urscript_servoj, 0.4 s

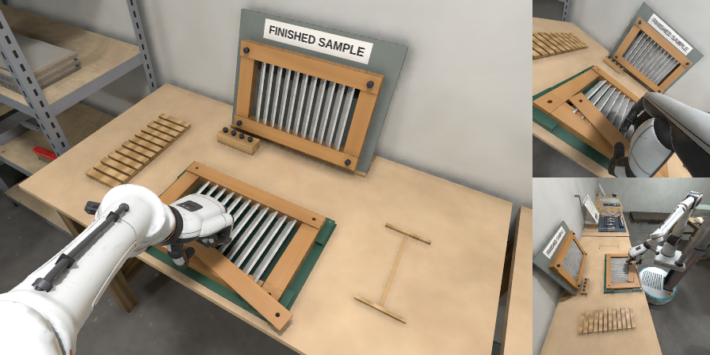R joints -61 2 121 -51 38 56, 375 438 72, 0 -1 -100, 90 43 0, 12, tips 25 43 153, 25 89 155, 9 63 92, -15 60 81, -31 59 74. Torso joints 403. Base. Camera 244 -6 736, 40 58 -71, 82 -57 0
servoj([-1.0595, 0.0320, 2.1173, -0.8841, 0.6549, 0.9808])
rq_move(233)
set_thumb([0.025, 0.043, 0.153])
set_index([0.025, 0.089, 0.155])
set_middle([0.009, 0.063, 0.092])
set_ring([-0.015, 0.060, 0.081])
set_little([-0.031, 0.059, 0.074])
set_torso([0.403])
set_base([0.000, 0.000, 0.0000])

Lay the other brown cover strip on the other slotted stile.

servoj([-1.0580, 0.0374, 2.1251, -0.8788, 0.6330, 0.9877])
rq_move(245)
set_thumb([0.025, 0.047, 0.155])
set_index([0.025, 0.084, 0.156])
set_middle([0.009, 0.062, 0.106])
set_ring([-0.015, 0.057, 0.094])
set_little([-0.030, 0.056, 0.085])
